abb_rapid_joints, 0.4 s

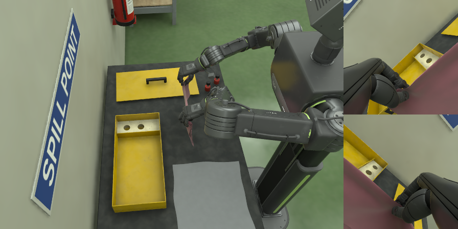R joints -13 51 -6 133 18 -63 42, 431 -285 196, 20 0 -98, 98 -1 20, 0, tips 12 29 104, 16 40 105, 3 38 105, -10 38 102, -23 39 91. L joints 96 -4 -126 110 39 -81 131, 435 -77 197, 19 0 -98, -98 2 -19, 2, tips 12 -31 104, 20 -41 105, 3 -50 104, -10 -40 103, -24 -41 92. Torso joints 899. Base. Camera 552 603 1152, -5 -60 -80, -100 7 1
T_ROB_R: MoveAbsJ [-13.1,51.1,-5.9,133.3,17.6,-63.1,41.5], vmax, fine, tool0;
T_ROB_R: g_MoveTo 0.0;
T_ROB_R: Set_thumb [12.0,28.9,104.0];
T_ROB_R: Set_index [15.6,40.3,104.7];
T_ROB_R: Set_middle [3.0,38.3,105.3];
T_ROB_R: Set_ring [-10.3,38.4,102.4];
T_ROB_R: Set_little [-23.4,39.5,91.3];
T_ROB_L: MoveAbsJ [96.5,-4.1,-125.7,110.0,39.4,-81.0,131.1], vmax, fine, tool0;
T_ROB_L: g_MoveTo 1.6;
T_ROB_L: Set_thumb [11.8,-31.1,103.6];
T_ROB_L: Set_index [19.9,-40.6,105.1];
T_ROB_L: Set_middle [3.4,-49.9,104.2];
T_ROB_L: Set_ring [-10.3,-39.6,102.7];
T_ROB_L: Set_little [-23.5,-41.2,91.7];
Set_torso [898.8];
Set_base [0.0,0.0,0.0];

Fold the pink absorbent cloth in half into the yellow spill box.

T_ROB_R: MoveAbsJ [11.5,37.1,-22.1,122.4,10.1,-70.1,38.1], vmax, fine, tool0;
T_ROB_R: Set_thumb [13.9,41.7,99.9];
T_ROB_R: Set_index [16.2,31.4,100.6];
T_ROB_R: Set_middle [3.8,34.1,103.1];
T_ROB_R: Set_ring [-10.3,38.6,102.4];
T_ROB_R: Set_little [-23.3,39.5,91.3];
T_ROB_L: MoveAbsJ [99.7,8.6,-128.9,107.9,32.1,-71.8,124.7], vmax, fine, tool0;
T_ROB_L: g_MoveTo 0.0;
T_ROB_L: Set_thumb [13.9,-42.9,99.5];
T_ROB_L: Set_index [16.8,-31.1,101.2];
T_ROB_L: Set_middle [3.4,-48.7,103.7];
T_ROB_L: Set_ring [-10.3,-39.4,102.6];
Set_torso [897.1];
Set_base [0.1,0.2,0.0];
